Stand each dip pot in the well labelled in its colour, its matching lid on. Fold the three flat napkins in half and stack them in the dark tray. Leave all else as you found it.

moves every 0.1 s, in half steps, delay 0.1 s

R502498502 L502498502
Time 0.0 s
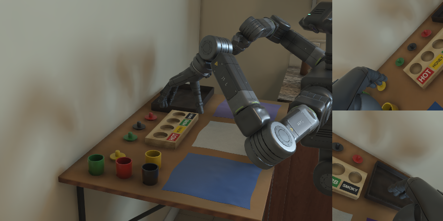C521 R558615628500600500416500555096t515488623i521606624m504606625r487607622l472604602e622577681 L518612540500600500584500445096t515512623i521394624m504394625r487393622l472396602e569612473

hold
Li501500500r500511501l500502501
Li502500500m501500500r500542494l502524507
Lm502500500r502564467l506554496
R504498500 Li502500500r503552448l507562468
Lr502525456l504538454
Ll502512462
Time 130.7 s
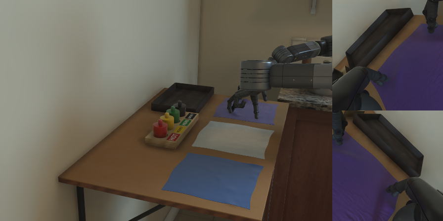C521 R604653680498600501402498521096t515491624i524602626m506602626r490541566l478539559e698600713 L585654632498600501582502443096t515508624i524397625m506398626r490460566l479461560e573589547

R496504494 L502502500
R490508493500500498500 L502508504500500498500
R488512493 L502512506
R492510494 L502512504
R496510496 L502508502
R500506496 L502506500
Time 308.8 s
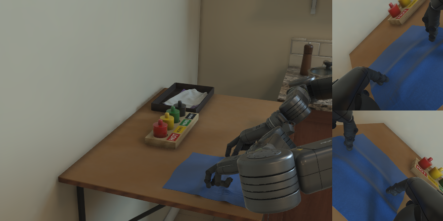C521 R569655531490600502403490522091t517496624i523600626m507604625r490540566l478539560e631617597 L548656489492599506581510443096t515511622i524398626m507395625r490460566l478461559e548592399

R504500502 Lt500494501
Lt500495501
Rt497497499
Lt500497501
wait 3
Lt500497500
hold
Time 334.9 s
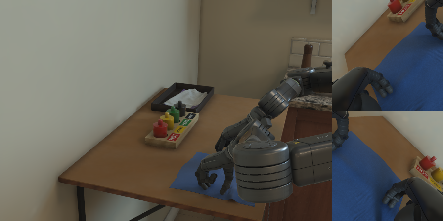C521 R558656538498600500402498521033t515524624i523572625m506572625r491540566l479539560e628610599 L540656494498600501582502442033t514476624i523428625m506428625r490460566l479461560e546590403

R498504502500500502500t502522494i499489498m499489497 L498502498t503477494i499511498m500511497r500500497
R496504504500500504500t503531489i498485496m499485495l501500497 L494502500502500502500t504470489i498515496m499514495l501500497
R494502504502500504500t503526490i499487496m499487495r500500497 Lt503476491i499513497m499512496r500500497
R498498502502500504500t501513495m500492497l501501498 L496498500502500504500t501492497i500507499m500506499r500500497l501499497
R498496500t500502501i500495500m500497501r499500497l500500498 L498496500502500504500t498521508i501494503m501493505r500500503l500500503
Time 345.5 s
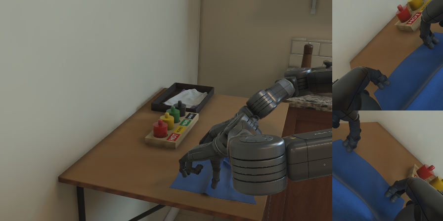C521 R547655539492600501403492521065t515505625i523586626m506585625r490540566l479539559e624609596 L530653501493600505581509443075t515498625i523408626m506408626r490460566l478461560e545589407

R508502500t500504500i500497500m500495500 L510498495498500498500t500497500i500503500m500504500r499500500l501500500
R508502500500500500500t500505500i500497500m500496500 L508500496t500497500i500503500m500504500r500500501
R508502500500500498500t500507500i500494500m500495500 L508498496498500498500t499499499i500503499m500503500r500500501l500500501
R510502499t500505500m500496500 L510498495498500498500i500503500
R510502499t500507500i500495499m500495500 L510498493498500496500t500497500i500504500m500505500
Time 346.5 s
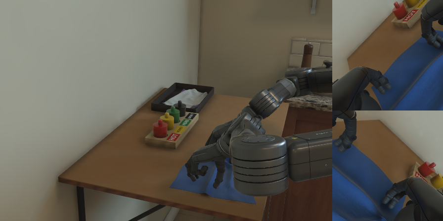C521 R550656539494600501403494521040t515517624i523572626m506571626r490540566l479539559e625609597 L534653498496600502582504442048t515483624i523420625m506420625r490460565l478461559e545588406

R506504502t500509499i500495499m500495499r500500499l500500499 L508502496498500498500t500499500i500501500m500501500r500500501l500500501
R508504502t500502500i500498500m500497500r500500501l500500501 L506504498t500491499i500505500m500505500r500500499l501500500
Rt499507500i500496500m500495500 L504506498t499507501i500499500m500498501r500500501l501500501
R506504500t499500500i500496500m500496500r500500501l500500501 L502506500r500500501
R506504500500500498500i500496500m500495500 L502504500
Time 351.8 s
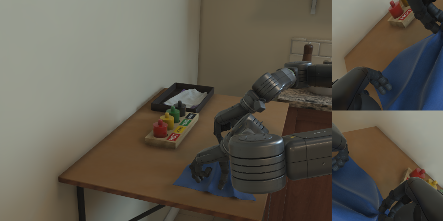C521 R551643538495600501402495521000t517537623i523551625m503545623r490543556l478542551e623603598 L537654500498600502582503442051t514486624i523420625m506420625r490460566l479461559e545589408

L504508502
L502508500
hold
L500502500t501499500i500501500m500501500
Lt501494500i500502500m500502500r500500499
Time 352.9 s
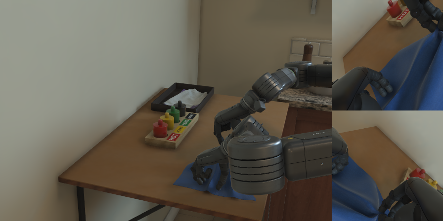C521 R551643538495600501402495521000t517537623i523551625m503545623r490543556l478542551e623603598 L537657501497600502582503442025t516469622i523430625m506429624r490460564l479461557e545591409

Lt498512504i501498501m500498502r500500503l500500503
L500496498502500502500m500495503r500500502l500500503
Lt498518505r500499503
Lt499509502r500500501l500500501
Lt500507501
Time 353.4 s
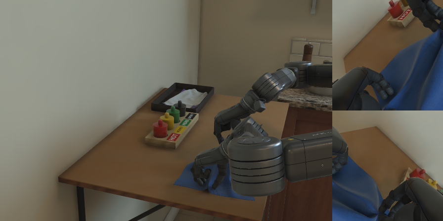C521 R551643538495600501402495521000t517537623i523551625m503545623r490543556l478542551e623603598 L536656501496600503582505442028t515472624i524430625m506430625r490460565l479461559e545591408

Lt500507501
Lt500507500
Lt500508501
Lt500501500
Lt500493499i500502500m500503499r500500499l500500499
Lt501484497i499507499m500507498r500500497l500500498
Lt502474492i499512497m500512496l501500497
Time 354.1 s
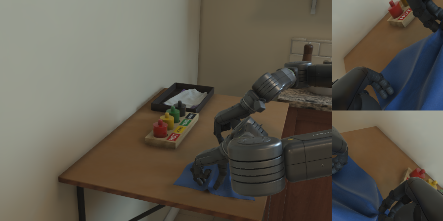C521 R551643538495600501402495521000t517537623i523551625m503545623r490543556l478542551e623603598 L536656500496600503582505442027t515473624i524431625m506431625r491460565l479461559e545591408

R502498500 Lt503471489i498515496m499514495r500500497
Lt502482493i499510497r500500497l501499497
L502498500t501489496i499508498m500507498
Lt501492497m500505499r500500497l500500498
Lt501488495i499510497m500508498r499500497l500500498
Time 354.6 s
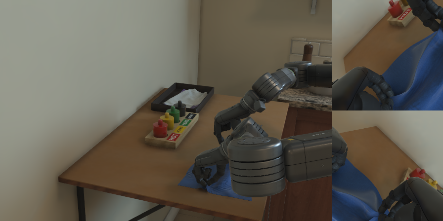C521 R551643538495600501402495521000t517538623i524551625m503544623r490543556l478542551e623603598 L536657500496600503582505442000t517452619i523440624m506442622r491460561l479460555e545591408

Lt501489496l500500498
Lt502485493i499513496m500510496r500499498l500499498
Lt502483491i498514495m499511495
L502498498500500502500i498515495m499511495r500499499l500499499
Lt501484492r499499499l500499499
L502500498t501485493i498513495m500508496
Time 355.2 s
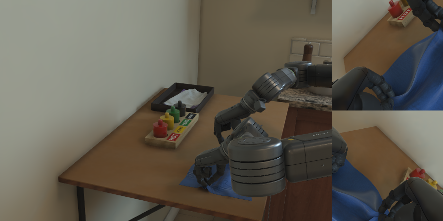C521 R551643538495600501402495521000t517538623i524551625m503544623r490543556l478542551e623603598 L536656500496600503582505442000t517452619i523441625m505446623r490459557l478459552e545591408

Lt501486494i498513496m500508497r500499499l500499499
Lt500488495i498512496m500507497r500498499
Lt500490496i498511496m500506497
L502496500m500507497
L502494500
R502496500 L502488498i498511496
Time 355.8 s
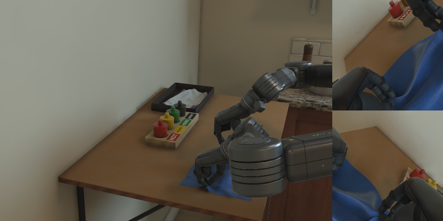C521 R551643538495600501402495521000t517538623i524551625m503544623r490543556l478542551e623603598 L536656500496600503582505442000t518452620i524441625m505446624r490457556l478458551e545591408

R502494500 L500482498
R502490500 L500474498500500498500e500478498
R500488502500500498500 L500470498498500498500
R500486502 L502468496
R500486502 L500470496
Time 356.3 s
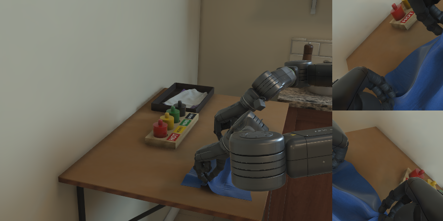C521 R551641538496600501402496521000t517538623i524551625m503544623r490543556l478542551e623602598 L536651500497600502582504442000t517452621i524442625m505446624r490457556l478458551e545587408

R502486502 L500468496t500490496
R500484502500500498500 L500466496498500498500
R500482502 L500464496
R500478502 L498462496
R500474504 L498458498
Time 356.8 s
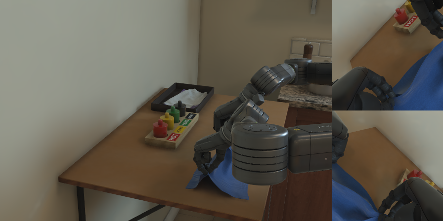C521 R551638539497600500402497521000t517538623i524551625m503544623r490543556l478542551e623599598 L535643499497600501582503442000t517452621i524441625m505446624r490457556l478458551e545583406

R498468504500500498500 L498454498498500498500
R496462502 L498450500e502466498
R496460502 L496448500
R496458502 L498448500
R496460502500500498500 L498450500500500498500
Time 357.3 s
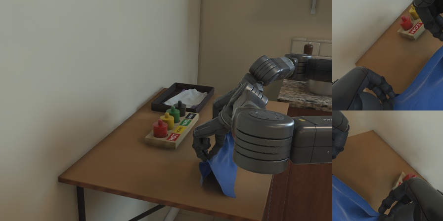C521 R550630540498600500402498521000t517538623i524551625m503544623r490543556l478542551e621595598 L534632499498600500582501442000t517452621i524441625m505446624r490457556l478458551e546576405

R496458502 L496450500
R496462502500500498500 L496452500
R498468502 L498458500
R498472502 L500462500
R500478500 L500472500500500498500
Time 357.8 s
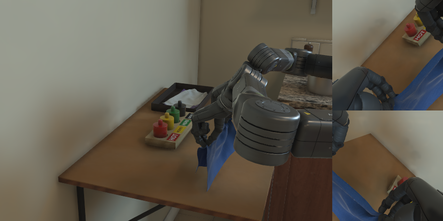C521 R549622540500600500402500521000t517538623i524551625m503544623r490543556l478542551e620590597 L533622499499600500582501442000t517452621i524441625m505446624r490457556l478458551e547572405

R500482500 L500480500
R500488500 L500486500
hold
hold
hold
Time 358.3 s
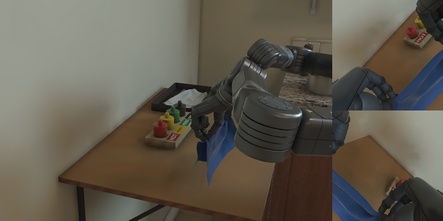C521 R548619540500600500402500521000t517538623i524551625m503544623r490543556l478542551e619589597 L533619499500600500582500442000t517452621i524441625m505446624r490457556l478458551e547571405

hold
hold
hold
hold
hold
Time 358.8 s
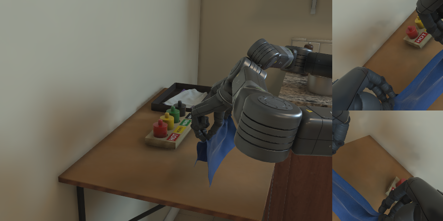C521 R548619540500600500402500521000t517538623i524551625m503544623r490543556l478542551e619589597 L533619499500600500582500442000t517452621i524441625m505446624r490457556l478458551e547571405

hold
hold
hold
hold
L502498500 B500499500
B502493500
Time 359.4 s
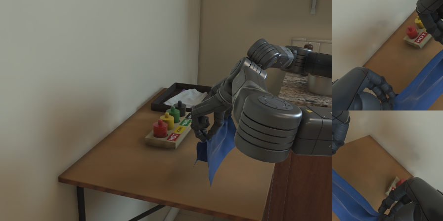C521 R548619540500600500402500521000t517538623i524551625m503544623r490543556l478542551e619589597 L533619499500600500582500442000t517452621i524441625m505446624r490457556l478458551e547571405

B505485500
B508475500
B511466499
R502500508498500500500 B514457499
B516451499
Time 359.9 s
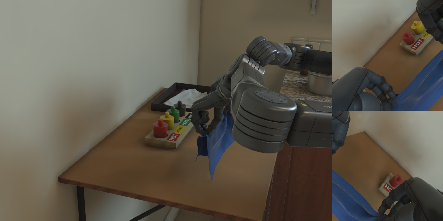C521 R550619555500600500402500522000t517538623i524551625m503544623r490543556l478542551e622589612 L535619513500600500582500442000t517452621i524441625m505446624r490457556l478458551e548571420

R502498500 B518444500
B520440500
B521437499
B522433499
B522432499
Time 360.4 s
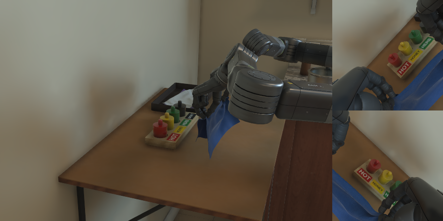C521 R553619588500600500402500522000t517538623i524551625m503544623r490543556l478542551e624589645 L537619547500600500581500442000t517452621i524441625m505446624r490457556l478458551e551571453

B523431499
B522433499
B521435499
B519441500
B518444499
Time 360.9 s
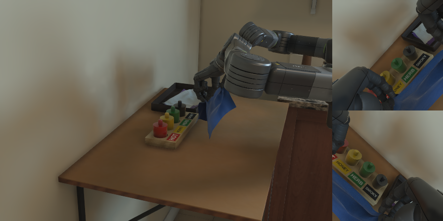C521 R557620625500600500402500522000t517538623i524551625m503544623r490543556l478542551e628589681 L541619584500600500581500442000t517452621i524441625m505446624r490457556l478458551e554571489

B516450500
B514457499
B511466500
B509474499
B505484500
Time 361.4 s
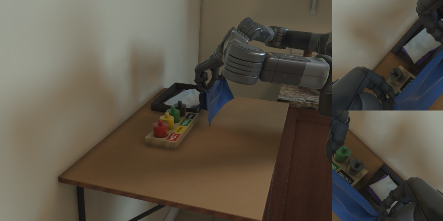C521 R559620648500600499403500522000t517538623i524551625m503544623r490543556l478542551e630589703 L543619606500600500581500442000t517452621i524441625m505446624r490457556l478458551e556571511

hold
hold
hold
hold
hold
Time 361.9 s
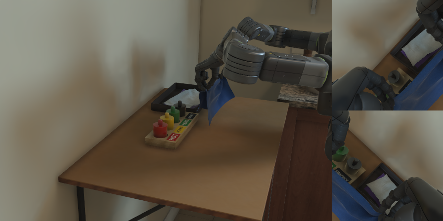C521 R559619648500600500402500522000t517538623i524551625m503544623r490543556l478542551e630589704 L543619606500600501581500442000t517452621i524441625m505446624r490457556l478458551e556571513

hold
hold
hold
hold
hold
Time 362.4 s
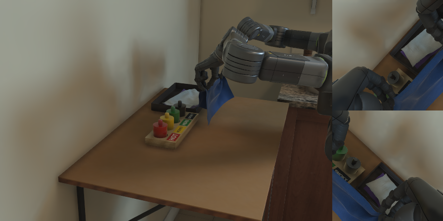C521 R559619648500600500403500522000t517538623i524551625m503544623r490543556l478542551e631589704 L543619607500600500581500442000t517452621i524441625m505446624r490457556l478458551e556571513

L502498500
hold
hold
hold
hold
hold
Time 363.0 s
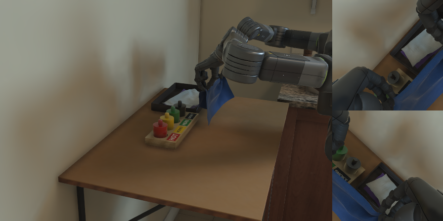C521 R559619648500600500403500522000t517538623i524551625m503544623r490543556l478542551e631589704 L543619607500600500581500442000t517452621i524441625m505446624r490457556l478458551e556571513

hold
hold
R506498508 L506498506
R511498515 L511498515
R515498525 L515498525
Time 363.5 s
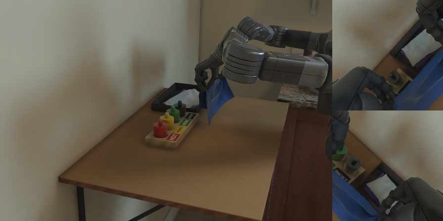C521 R559619649500600500403500522000t517538623i524551625m503544623r490543556l478542551e632589705 L544619608500600500581500442000t517452621i524441625m505446624r490457556l478458551e556571514

R518498531 L518496531
R522498539 L522496537
R524498543 L526498543
R529498549 L529498549
R531498554 L531498554
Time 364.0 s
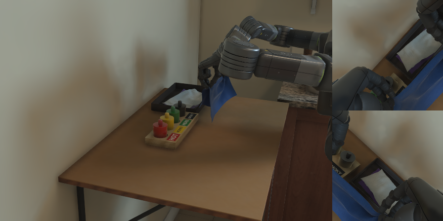C521 R564619658500600500403500522000t517538623i524551625m503544623r490543556l478542551e641590711 L548619616500600500581500442000t517452621i524441625m505446624r490457556l478458551e554570524

R533498558 L533498558e498486568
R533498562 L535498560
R533498560500498500500 L533498560
R533498560 L533498558
R529500557 L529502557
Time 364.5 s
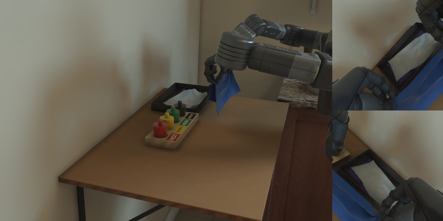C521 R571620672500600500402500522000t517538623i524551625m503544623r490543556l478542551e656590717 L555619631500600500581500442000t517452621i524441625m505446624r490457556l478458551e554568541

R525502553 L525504551500498502500
R517508547 L516510543
R508514540502500502500 L508514536502500502500
R498520530 L498520528502500504500
R491524523502500504500 L489524521502500504500
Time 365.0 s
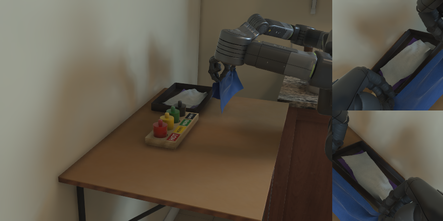C521 R575622684499600500402499521000t517538623i524551625m503544623r490543556l478542551e666591719 L559622642499600500582501442000t517452621i524441625m505446624r490457556l478458551e555570552

R485526517502500504500 L483526515502500504500
R481528513502500504500 L479528511502500504500e498514508
R476526509502500504500 L478528509502500506500e498510508
R474526507502500506500 L476528507
R474526507502500506500 L474524507502500504500
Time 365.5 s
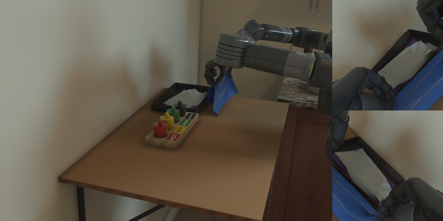C521 R570629689496600501402496521000t517538623i524551625m503544623r490543556l478542551e665594719 L555629646495600501582505442000t517452621i524441625m505446624r490457556l478458551e555573555

R474522507502500506500 L472522507502500504500
R472520509 L470520508502500506500
R470516510502500504500 L470518508502500506500
R468516510502500506500 L468514510502500506500
R466512510502500506500 L466512510502500504500
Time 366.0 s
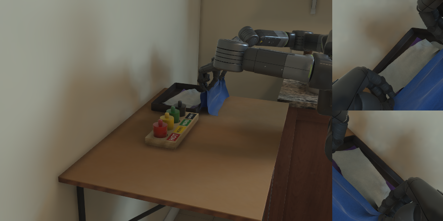C521 R563634691493600503403492521000t517538623i524551625m503544623r490543556l478542551e662597718 L547634649492600503581508442000t518452621i524441625m505446624r490457556l478458551e555577556

R466510510502500506500 L466510510502500504500
R465508512 L464510510502500504500
R465508512502500504500 L467508512502500504500
R465506512502500504500 L465506512502500504500e502504508
R466506510502500504500 L466506510502500504500e502504508
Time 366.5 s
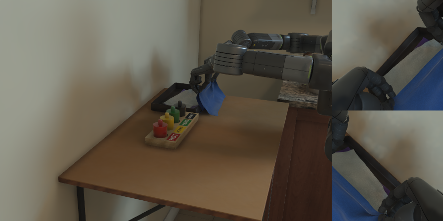C521 R554637694489599504403488521000t517538623i524551625m503544623r490543556l478542551e656599716 L539637652489599504581511442000t517452621i524441625m505446624r490457556l478458551e555580558

R468506510502500504500 L466506510502500504500e502506508
R470508510502500504500 L468510510502500504500e503510510
R468508510 L468508510502500504500
R468508510502500504500 L470508510502500504500
R468508510 L470506510
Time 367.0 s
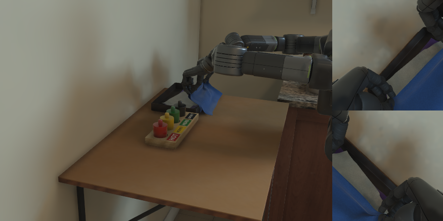C521 R546640697487599505403486521000t517538623i524551625m503544623r490543556l478542551e651600714 L531640655486599505581514443000t517452621i524441625m505446624r490457556l478458551e555581560

R470508510 L468508508502500504500
R472506509500500504500 L470508508
R472506509 L470508508
R474506507 L472508509500500502500
R476506507502502502500 L472506507
